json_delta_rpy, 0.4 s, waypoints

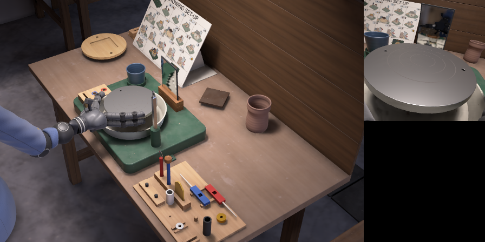R 674 -611 900, 98 16 -8, 17 -98 11, 152, tips 0 -119 156, 15 119 160, -15 119 160. Base. Camera 36 -1980 2106, 41 63 -65, 84 -55 0

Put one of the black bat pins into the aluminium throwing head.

{"arm": {"position": {"x": -0.1, "y": 0.5, "z": 51.6}, "rotation": {"roll": 0.5, "pitch": -0.2, "yaw": 0.0}, "thumb": {"thumb_x": 0.0, "thumb_y": -0.3, "thumb_z": 0.0}, "index": {"index_x": 0.0, "index_y": 0.4, "index_z": -0.3}, "middle": {"middle_x": 0.0, "middle_y": -0.1, "middle_z": -0.7}}, "base": {"forward": 0.0, "left": -0.1, "turn_left": 0.0}}
